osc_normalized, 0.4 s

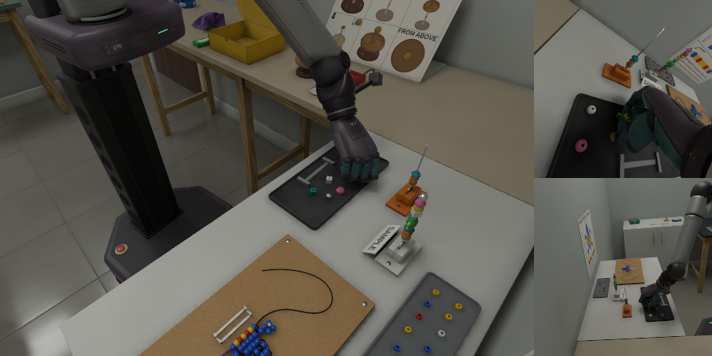R 663 147 6, 0 0 -100, 90 -43 0, 5, tips 17 32 107, 18 60 108, 6 43 74, -10 40 66, -21 39 59. Camera 842 -355 477, -48 55 -68, 78 63 -4

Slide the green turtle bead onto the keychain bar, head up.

[0.006, -0.003, 0.076, 0.000, 0.000, 0.000, 1.00, -0.001, 0.035, -0.014, 0.004, -0.032, -0.010, 0.001, 0.000, -0.034, 0.000, 0.000, -0.031, 0.002, 0.007, -0.026]
